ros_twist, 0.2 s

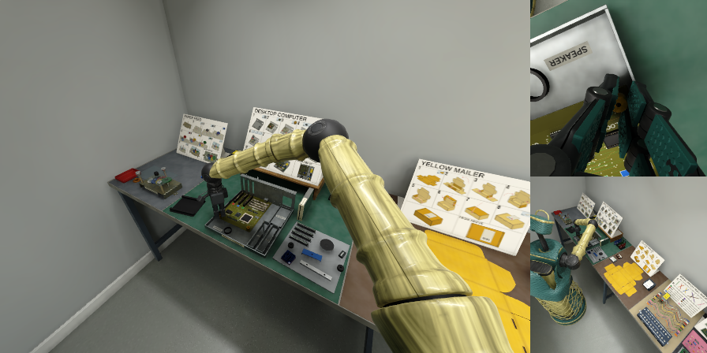R 834 84 44, 0 1 -100, 98 21 0, 12. Base. Head -10 35. Camera 137 -15 727, 81 -14 -57, -17 -98 0

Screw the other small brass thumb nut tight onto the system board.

twist: {linear: {x: -0.004, y: 0.001, z: 0.000}, angular: {x: -0.04, y: 0.02, z: -2.00}}
gripper: {position: 0.000}
cmd_vel: {linear: {x: 0.000, y: 0.000}, angular: {z: 0.00}}
head: {pan: 0.00, tilt: 0.00}
